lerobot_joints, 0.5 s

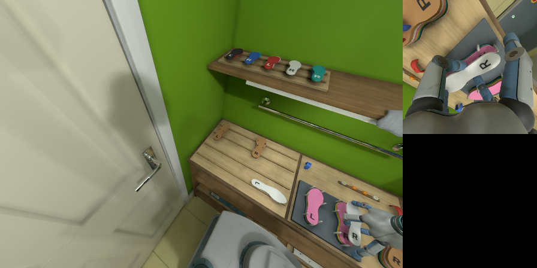R joints 85 -64 10 126 -3 37 -112, 389 -276 849, 11 0 -99, -4 100 -1, 29, tips 0 -24 155, 97 0 156, 0 24 156, -98 0 155. Torso joints 528. Base. Camera 4 205 1495, 53 35 -77, 55 -83 0
{"j1.pos": 85.4, "j2.pos": -63.8, "j3.pos": 10.4, "j4.pos": 125.9, "j5.pos": -2.8, "j6.pos": 37.5, "j7.pos": -112.0, "grip.pos": 18, "thumb_x.pos": 0.0, "thumb_y.pos": -23.9, "thumb_z.pos": 155.4, "index_x.pos": 97.5, "index_y.pos": 0.0, "index_z.pos": 155.9, "middle_x.pos": 0.0, "middle_y.pos": 24.0, "middle_z.pos": 155.6, "ring_x.pos": -97.5, "ring_y.pos": 0.0, "ring_z.pos": 155.4, "t1.pos": 527.6, "forward.pos": 0.0, "left.pos": 0.0, "turn_left.pos": 0.0}

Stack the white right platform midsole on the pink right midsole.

{"j1.pos": 85.3, "j2.pos": -63.9, "j3.pos": 14.2, "j4.pos": 127.8, "j5.pos": -2.8, "j6.pos": 31.2, "j7.pos": -113.0, "grip.pos": 9, "thumb_x.pos": 0.0, "thumb_y.pos": -16.1, "thumb_z.pos": 152.0, "index_x.pos": 97.6, "index_y.pos": 0.0, "index_z.pos": 155.8, "middle_x.pos": 0.0, "middle_y.pos": 10.7, "middle_z.pos": 149.3, "ring_x.pos": -98.0, "ring_y.pos": 0.0, "ring_z.pos": 155.3, "t1.pos": 527.6, "forward.pos": 0.0, "left.pos": 0.0, "turn_left.pos": 0.0}
